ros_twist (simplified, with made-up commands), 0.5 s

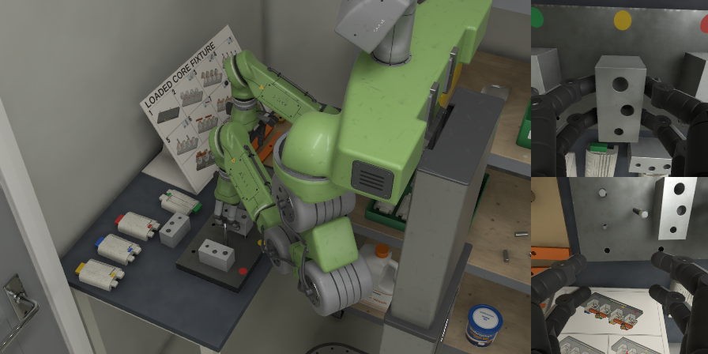R 439 -197 141, 0 0 -100, -1 100 0, 60, tips 18 -38 146, 18 38 147, -18 39 147, -18 -38 147. L 382 -23 77, 0 0 -100, -1 100 0, 33, tips 19 25 146, 18 -25 146, -18 -25 146, -18 25 146. Base. Camera -235 961 1355, 34 -63 -70, -89 -46 -2

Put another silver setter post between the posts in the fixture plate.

right_twist: {linear: {x: -0.001, y: 0.000, z: 0.001}, angular: {x: 0.00, y: 0.00, z: 0.00}}
right_gripper: {position: 0.061}
right_thumb: {thumb_x: 0.000, thumb_y: 0.000, thumb_z: 0.000}
right_index: {index_x: 0.000, index_y: 0.000, index_z: 0.000}
right_middle: {middle_x: 0.000, middle_y: 0.000, middle_z: 0.000}
right_ring: {ring_x: 0.000, ring_y: 0.000, ring_z: 0.000}
left_twist: {linear: {x: 0.000, y: 0.000, z: -0.004}, angular: {x: 0.00, y: 0.00, z: 0.00}}
left_gripper: {position: 0.019}
left_thumb: {thumb_x: 0.000, thumb_y: 0.000, thumb_z: 0.000}
left_index: {index_x: 0.000, index_y: 0.000, index_z: 0.000}
left_middle: {middle_x: 0.000, middle_y: 0.000, middle_z: 0.000}
left_ring: {ring_x: 0.000, ring_y: 0.000, ring_z: 0.000}
cmd_vel: {linear: {x: 0.000, y: 0.000}, angular: {z: 0.000}}
